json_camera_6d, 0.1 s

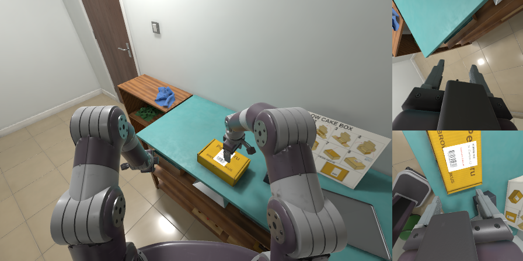R 173 104 769, 14 60 79, 66 -65 38, 81. L -217 154 813, -6 21 98, 8 98 -20, 60. Base. Camera 1632, 0 -72 -69
{"right": {"position": [0.173, 0.104, 0.769], "rotation": [-0.739, -0.469, 0.483, 0.659, -0.651, 0.377], "gripper": 0.081}, "left": {"position": [-0.217, 0.154, 0.813], "rotation": [0.995, -0.065, 0.073, 0.078, 0.976, -0.203], "gripper": 0.060}, "base": [0.000, 0.000, 0.000]}

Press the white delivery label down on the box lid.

{"right": {"position": [0.179, 0.098, 0.817], "rotation": [-0.745, -0.464, 0.480, 0.651, -0.662, 0.372], "gripper": 0.041}, "left": {"position": [-0.217, 0.154, 0.812], "rotation": [0.995, -0.065, 0.073, 0.079, 0.976, -0.203], "gripper": 0.060}, "base": [0.000, 0.000, 0.000]}
